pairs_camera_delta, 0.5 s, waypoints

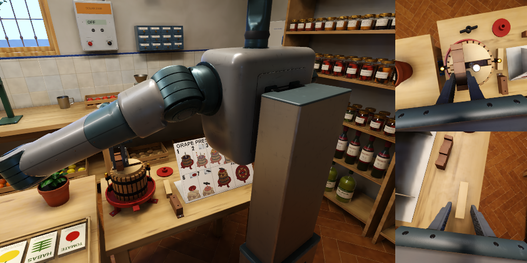R 114 118 1479, -31 92 22, -46 -35 82, 54. L -350 145 989, -6 84 54, 91 -17 37, 29. Base. Camera 1528, -1 -91 -40

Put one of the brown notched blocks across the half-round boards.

L: position x=+4 y=+15 z=+8 grip=-10 | base forward=+0 left=+0 turn_left=+0.0
